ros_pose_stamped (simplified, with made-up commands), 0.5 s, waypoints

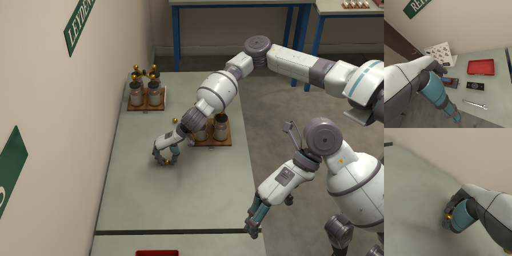R 672 -676 21, 0 0 -100, 71 -70 0, 20, tips 21 37 153, 30 78 155, 6 78 154. L 777 -31 401, 0 0 -100, -100 0 0, 119, tips 22 14 152, 30 -130 154, 6 -130 154. Base. Camera 1322 352 1243, -46 -60 -65, -79 62 -1
right_pose: {position: {x: 0.6724, y: -0.6762, z: 0.0210}, orientation: {x: 0.922, y: 0.388, z: 0.000, w: 0.002}}
right_gripper: {position: 0.0204}
right_thumb: {thumb_x: 0.0213, thumb_y: 0.0371, thumb_z: 0.1534}
right_index: {index_x: 0.0297, index_y: 0.0779, index_z: 0.1549}
right_middle: {middle_x: 0.0062, middle_y: 0.0779, middle_z: 0.1543}
left_pose: {position: {x: 0.7772, y: -0.0309, z: 0.4015}, orientation: {x: 0.707, y: -0.707, z: -0.001, w: 0.001}}
left_gripper: {position: 0.1190}
left_thumb: {thumb_x: 0.0215, thumb_y: 0.0136, thumb_z: 0.1519}
left_index: {index_x: 0.0299, index_y: -0.1296, index_z: 0.1536}
left_middle: {middle_x: 0.0058, middle_y: -0.1302, middle_z: 0.1545}
base: {forward: 0.0000, left: 0.0000, turn_left: 0.000}

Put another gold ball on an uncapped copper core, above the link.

right_pose: {position: {x: 0.6702, y: -0.6764, z: 0.0348}, orientation: {x: 0.922, y: 0.388, z: 0.000, w: 0.002}}
right_gripper: {position: 0.0030}
right_thumb: {thumb_x: 0.0223, thumb_y: 0.0462, thumb_z: 0.1510}
right_index: {index_x: 0.0300, index_y: 0.0711, index_z: 0.1525}
right_middle: {middle_x: 0.0062, middle_y: 0.0746, middle_z: 0.1531}
base: {forward: 0.0000, left: -0.0001, turn_left: 0.000}
